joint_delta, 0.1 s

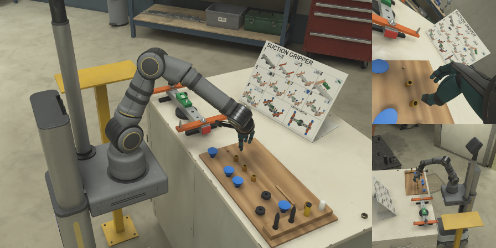R joints -9 20 -47 109 61 58 -102, 460 -129 1013, 0 1 -100, 84 55 0, 40, tips 13 13 104, 20 65 105, 5 66 105. Torso joints 577. Base. Camera -215 -1050 1885, 35 74 -57, 90 -43 1

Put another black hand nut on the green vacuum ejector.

R635601512380518626420500t499500500i500500500m500500500 B500500500
